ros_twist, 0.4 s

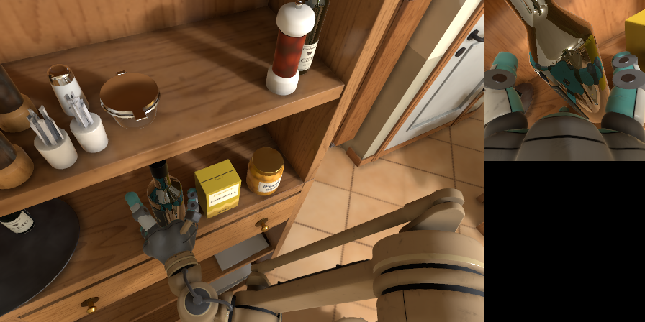R 574 440 89, 100 0 -5, -5 -50 -86, 133, tips 0 -78 120, 68 39 120, -68 39 120. Camera 242 461 714, 48 -31 -82, -46 -89 7

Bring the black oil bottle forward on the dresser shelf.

twist: {linear: {x: -0.102, y: -0.005, z: 0.013}, angular: {x: 0.00, y: 0.00, z: 0.00}}
gripper: {position: 0.133}
thumb: {thumb_x: 0.000, thumb_y: 0.000, thumb_z: 0.000}
index: {index_x: 0.000, index_y: 0.000, index_z: 0.000}
middle: {middle_x: 0.002, middle_y: -0.001, middle_z: 0.000}
